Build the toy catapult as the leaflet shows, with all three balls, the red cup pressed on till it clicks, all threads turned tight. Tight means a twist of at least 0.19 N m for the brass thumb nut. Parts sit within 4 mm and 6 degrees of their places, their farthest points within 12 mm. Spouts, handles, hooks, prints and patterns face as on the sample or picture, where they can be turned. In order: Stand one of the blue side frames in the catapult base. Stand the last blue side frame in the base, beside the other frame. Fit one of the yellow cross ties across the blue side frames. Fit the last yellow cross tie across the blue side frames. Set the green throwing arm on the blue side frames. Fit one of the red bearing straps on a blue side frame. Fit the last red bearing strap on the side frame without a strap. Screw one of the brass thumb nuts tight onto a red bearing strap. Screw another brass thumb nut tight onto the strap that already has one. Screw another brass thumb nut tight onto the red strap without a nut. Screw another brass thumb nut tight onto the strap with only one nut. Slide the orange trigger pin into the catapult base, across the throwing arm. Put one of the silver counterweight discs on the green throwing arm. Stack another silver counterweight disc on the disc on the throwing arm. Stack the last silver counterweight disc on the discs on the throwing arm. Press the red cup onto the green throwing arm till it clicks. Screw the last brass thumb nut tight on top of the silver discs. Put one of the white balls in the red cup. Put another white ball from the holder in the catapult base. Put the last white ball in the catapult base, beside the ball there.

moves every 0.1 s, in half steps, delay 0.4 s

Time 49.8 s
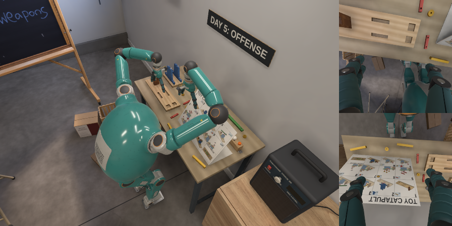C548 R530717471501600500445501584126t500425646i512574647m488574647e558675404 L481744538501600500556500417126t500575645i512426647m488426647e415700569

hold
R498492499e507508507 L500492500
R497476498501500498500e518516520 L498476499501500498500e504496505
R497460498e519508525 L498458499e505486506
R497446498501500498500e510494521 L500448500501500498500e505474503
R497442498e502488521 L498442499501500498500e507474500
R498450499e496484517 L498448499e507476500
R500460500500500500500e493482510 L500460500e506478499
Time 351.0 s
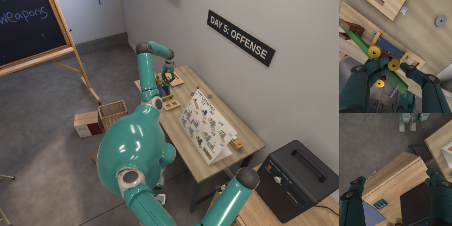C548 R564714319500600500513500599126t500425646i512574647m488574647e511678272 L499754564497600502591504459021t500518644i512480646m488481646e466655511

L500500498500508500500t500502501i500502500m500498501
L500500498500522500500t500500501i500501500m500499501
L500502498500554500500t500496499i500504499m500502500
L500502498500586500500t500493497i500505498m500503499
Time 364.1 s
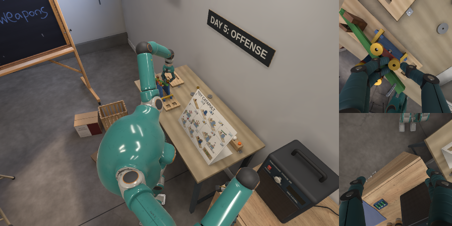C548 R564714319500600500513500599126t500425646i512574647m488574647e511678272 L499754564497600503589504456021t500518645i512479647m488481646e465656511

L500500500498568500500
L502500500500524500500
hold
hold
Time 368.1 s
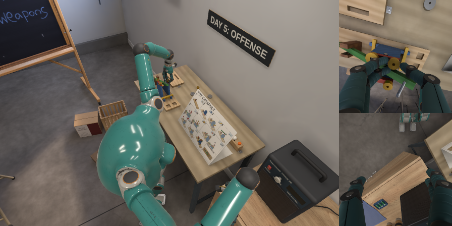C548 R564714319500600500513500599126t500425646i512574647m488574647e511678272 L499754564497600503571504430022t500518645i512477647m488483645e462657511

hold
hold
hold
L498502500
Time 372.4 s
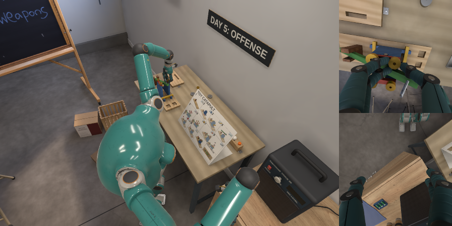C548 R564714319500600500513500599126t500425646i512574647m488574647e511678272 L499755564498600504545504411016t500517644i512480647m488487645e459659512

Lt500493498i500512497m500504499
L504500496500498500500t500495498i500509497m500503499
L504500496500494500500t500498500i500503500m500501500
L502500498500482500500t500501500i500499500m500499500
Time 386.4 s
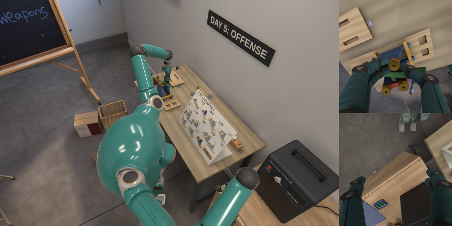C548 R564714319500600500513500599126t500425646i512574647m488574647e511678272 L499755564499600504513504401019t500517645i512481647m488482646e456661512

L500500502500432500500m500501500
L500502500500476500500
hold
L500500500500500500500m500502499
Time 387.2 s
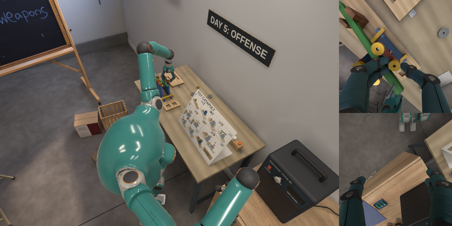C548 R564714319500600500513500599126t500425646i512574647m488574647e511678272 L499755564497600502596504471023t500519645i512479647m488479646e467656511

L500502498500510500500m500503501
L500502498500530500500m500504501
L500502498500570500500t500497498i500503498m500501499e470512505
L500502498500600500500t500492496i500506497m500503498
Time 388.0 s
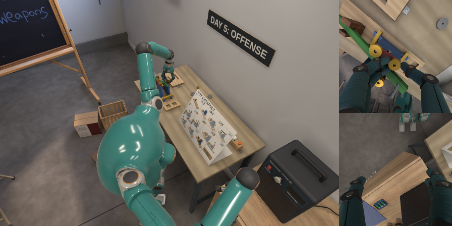C548 R564714319500600500513500599126t500425646i512574647m488574647e511678272 L499755564497600503585504447019t500518646i512481647m488483646e464657511

L498500500500552500500m500503499
Li500509497
L502500500t500495498
hold
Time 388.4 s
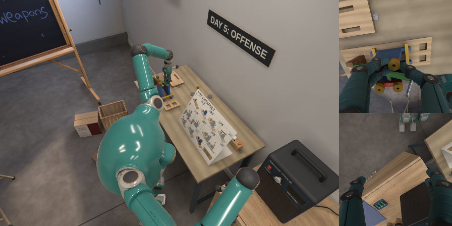C548 R564714319500600500513500599126t500425646i512574647m488574647e511678272 L499755564499600504518504402017t500516645i512481647m488483646e456660512

Lt500497499i500505499m500502500
L502500498500494500500t500499500i500501500m500501500
L502500498500474500500t500501500i500499500m500499500
L502500500500434500500t500502500i500498500m500498500
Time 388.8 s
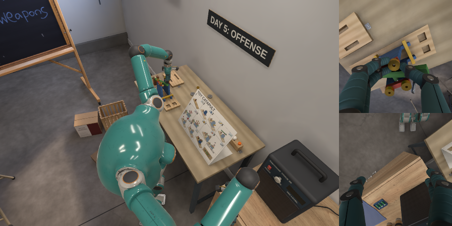C548 R564714319500600500513500599126t500425646i512574647m488574647e511678272 L499755564500600505495505400017t500516645i512481647m488483646e454662513

L502500500500400500500
L502500500500388500500e530486497
L502500502500386498500
L500500502500386498500m500501499
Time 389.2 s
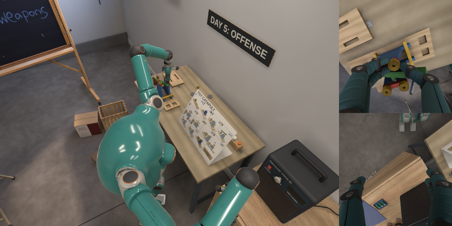C548 R564714319500600500513500599126t500425646i512574647m488574647e511678272 L499755564500600504510505401020t500517645i512480647m488481646e455661512

L500500502500404500500m500501499
L500500502500448500500
L500500500500484500500
Lm500502500
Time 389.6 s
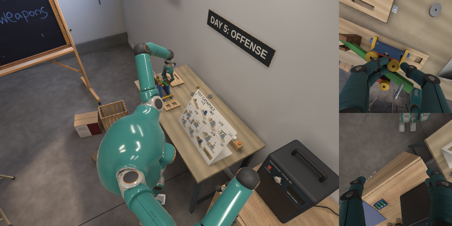C548 R564714319500600500513500599126t500425646i512574647m488574647e511679272 L499755564498600503580503441022t500519645i512479647m488480646e462658512

hold
Lt500501501i500501500m500500501
L500502500500504500500t500498501i500505500m500503501
L500502500500514500500m500504501
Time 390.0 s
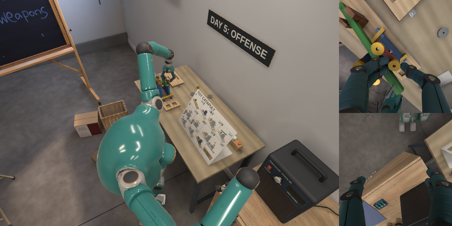C548 R564714319500600500513500599126t500425646i512574647m488574647e511678272 L499754564497600502596503471023t500519645i512479647m488479646e466656511

L500502498500542500500t500498500
L500502498500580500500t500496498i500503498m500502499
L498502498500604500500t500491496i500507497m500503498
L498502498500612500500t500490496i500508497m500504498
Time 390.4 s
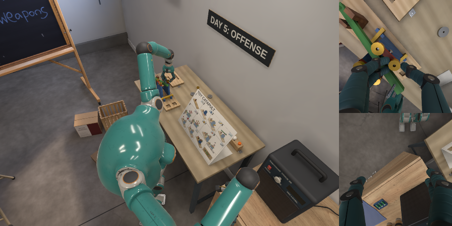C548 R564714319500600500513500599126t500425646i512574647m488574647e511678272 L499754564497600502595504468021t500519646i512481647m488481646e466656511

L498500498500612500500t500494498i500507498m500502499
L498500500500612500500t500493498i500508498m500504499
L500500500498584500500
L500500498498538502500
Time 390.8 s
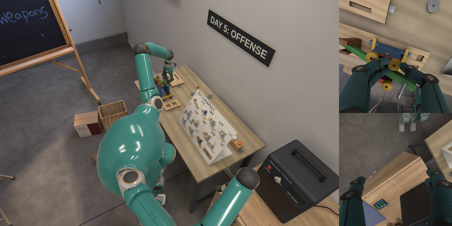C548 R564714319500600500513500599126t500425646i512574647m488574647e511679272 L499755564498600504559504420018t500517645i512481647m488483646e461658512

hold
L502500498500500500500
Lt500494498
L500500500500496500500t500497499i500504499m500502499
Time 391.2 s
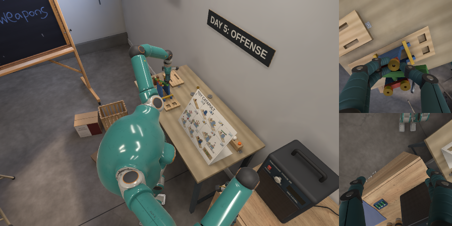C548 R564714319500600500513500599126t500425646i512574647m488574647e511678272 L498755564500600504496504400017t500516645i512481647m488483646e454662513

L500500500500492500500t500501500i500499500m500499500
L502500500500466500500t500502500i500498500m500498500
L502500500500426500500t500503500i500497500m500497500
L502500500500400500500e526484497
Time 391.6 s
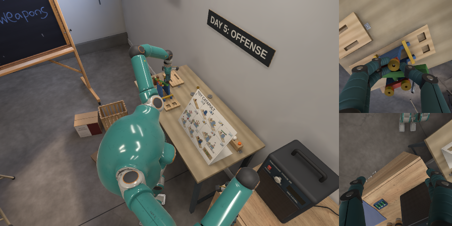C548 R564714319500600500513500599126t500425646i512574647m488574647e511679272 L498755564500600504495504400017t500516645i512481647m488482646e454662513

L502500502502392500500i500499500
L502500502502392500500t500502500i500501500m500501500
L500500502500392500500
L500500502500420498500t500502500m500501500
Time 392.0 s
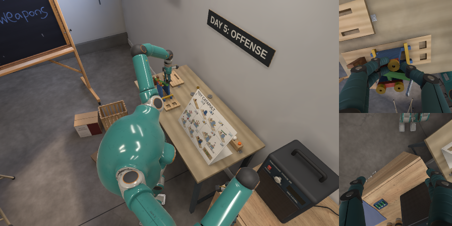C548 R564714319500600500513500599126t500425646i512574647m488574647e511678272 L499755564499600504532504405023t500519645i512478647m488479646e457660512

L500500502502464500500
L500502500500490500500
hold
hold
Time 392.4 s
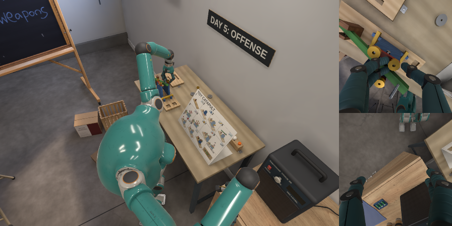C548 R564714319500600500513500599126t500425646i512574647m488574647e511678272 L499755564497600502590504456025t500521645i512479647m488479646e464657512

L500500498500508500500t500497500i500504500m500502501
L500500498500522500500t500496501i500505500m500504501
L500502498500552500500t500496500
L500502498500582500500t500499499i500502499m500501499
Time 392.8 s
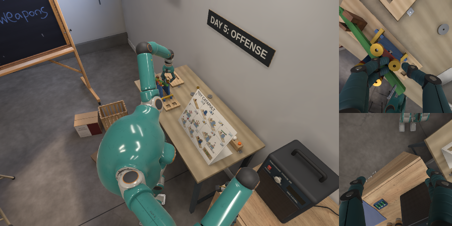C548 R564714319500600500513500599126t500425646i512574647m488574647e511678272 L499755564497600502593504465025t500522645i512479647m488479646e466656511

L500502498500598500500t500495497i500505497m500502498
L500502500500600500500t500491496i500509496m500505497
L500500500498600500500i500511497m500506498
L500500498498592500500i500512497m500505499e466522506
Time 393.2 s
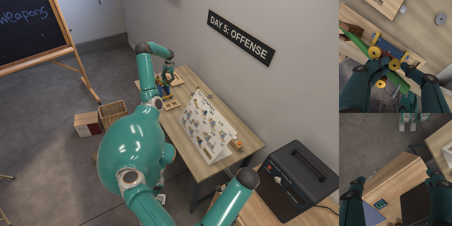C548 R564714319500600500513500599126t500425646i512574647m488574647e511678272 L499755564497600503580504441020t500519646i512481647m488482647e464657511

L500500498500558500500t500493498i500513496
L502500498500522500500i500515496m500503500
hold
Lm500503499
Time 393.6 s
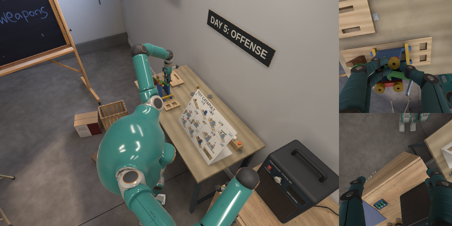C548 R564714319500600500513500599126t500425646i512574647m488574647e511678272 L499755564499600504519504402015t500515644i512479647m488487644e458660512

L500500500500500500500
hold
hold
hold
L500500500
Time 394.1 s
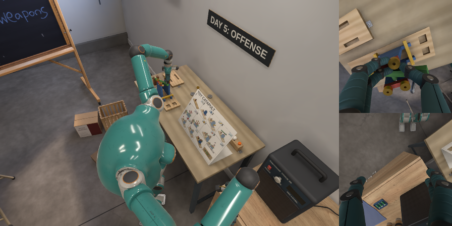C548 R564714319500600500513500599126t500425646i512574647m488574647e511678272 L498755564500600505502505400015t500515644i512480647m488488645e454662513

hold
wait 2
Li500513495
L502500498500496500500t500497499i500506498m500501500
L504500496500488500500t500501500i500500501m500499500
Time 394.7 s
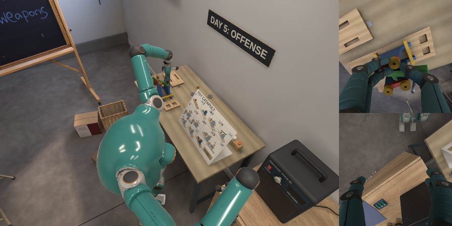C548 R564714319500600500513500599126t500425646i512574647m488574647e511678272 L498755564500600505502505400015t500516644i512480647m488488644e454662513

L506500497500458500500t500502500i500499500m500498500
L506500497500426500500t500503500i500498500m500497500
L502500500500412500500i500498499
L500500502500410498500
L500500502500410498500m500503499
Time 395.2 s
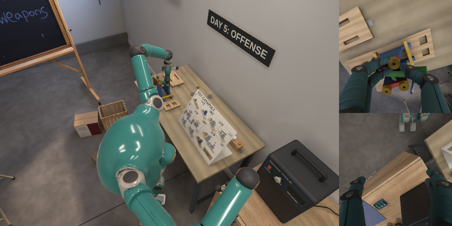C548 R564714319500600500513500599126t500425646i512574647m488574647e511678272 L498755564499600505510505401017t500516645i512478648m488486645e455661513

L500500502500414500500i500499500
L502500502500448500500
L502500500502482500500
L500500500i500500501
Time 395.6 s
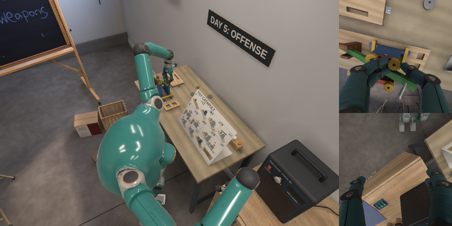C548 R564714319500600500513500599126t500425646i512574647m488574647e511678272 L499755564498600503568504427022t500519645i512477647m488483645e461658512

L498500500500500500500
hold
L502502502
L504502504
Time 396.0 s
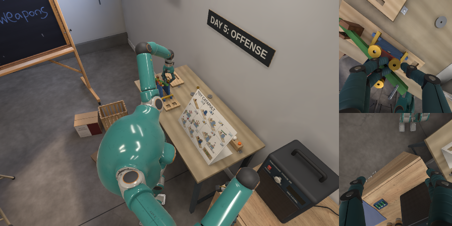C548 R564714319500600500513500599126t500425646i512574647m488574647e511678272 L499755564497600503587504452022t500519645i512477647m488484645e464656511

L504502504
hold
hold
hold
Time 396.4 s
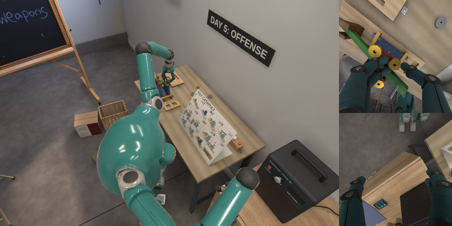C548 R564714319500600500513500599126t500425646i512574647m488574647e511678272 L500755564497600503588504452022t500519645i512477647m488484645e465656511

Lt500502501i500507499m500501502
hold
Li500507499m500502501
Li500503500m500499500
Lt500486495i500510496m500509496
Lt500473487i500520491m500519491
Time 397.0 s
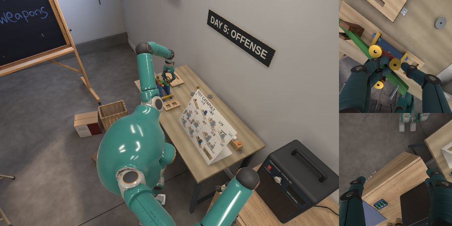C548 R564714319500600500513500599126t500425646i512574647m488574647e511678272 L500755565497600503588504452021t500520645i512480647m488484646e465657512

Lt500466480i500528486m500525487
Lt500470484i500526488m500521490
Lt500476488i500523490m500515493
Lt500478490i500522491m500508497
Lt500475487i500524489m500510496
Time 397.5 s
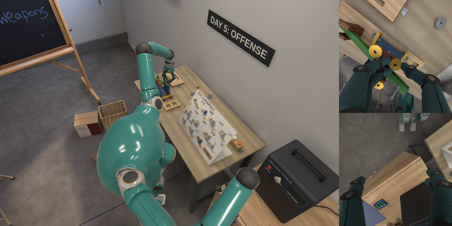C548 R564714319500600500513500599126t500425646i512574647m488574647e511678272 L500755565497600503587504452015t500518645i512483646m488488645e465657512

Lt500478490i500522491m500508497
L498500500500506500500
L498500500500520500500
L498500500500530500500
L498500498498532500500
L498500498498532500500
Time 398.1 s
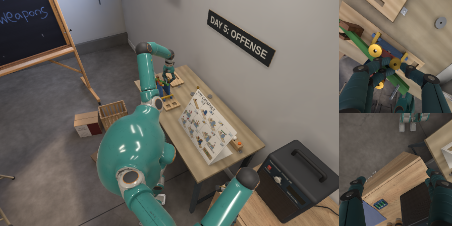C548 R564714319500600500513500599126t500425646i512574647m488574647e511678272 L500755565497600503587504452012t500517644i512483646m488492644e465657512

L500500498500532500500
L500500498500524500500
L500500498500512500500
Li500524490
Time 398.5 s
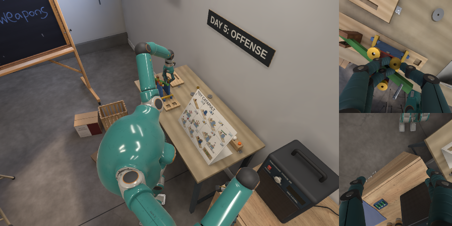C548 R564714319500600500513500599126t500425646i512574647m488574647e511678272 L500755565497600503577504436012t500517644i512483646m488492644e463657512

Lt500477489i500525489m500510496
Lt500474486i500528486m500512494
Lt500486494i500515494m500506497
L500500500500498500500t500501500i500501500m500499500
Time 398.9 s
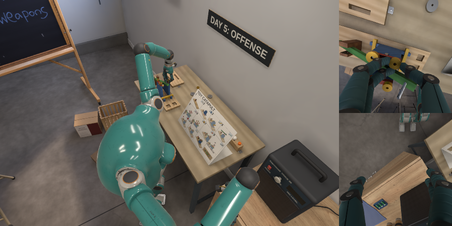C548 R564714319500600500513500599126t500425646i512574647m488574647e511678272 L499755564498600504565504424012t500516644i512482647m488492644e462658512

L500500500500496500500t500502500i500499500m500498500
L500500498498496500500t500503500i500498500m500498500
L500500498498490500500i500498500m500498500
L500500500500478500500m500498500
L500500500500478500500t500499500i500499500e500500500
L500500500500488500500i500499500
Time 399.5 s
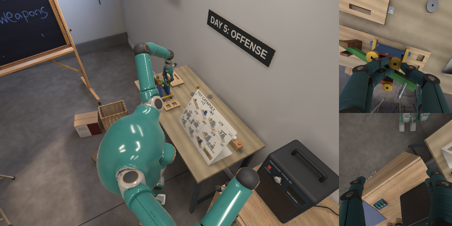C548 R564714319500600500513500599126t500425646i512574647m488574647e511678272 L499755564498600504566505425015t500518644i512481647m488491644e462658512

hold
hold
L504500504
L509500507
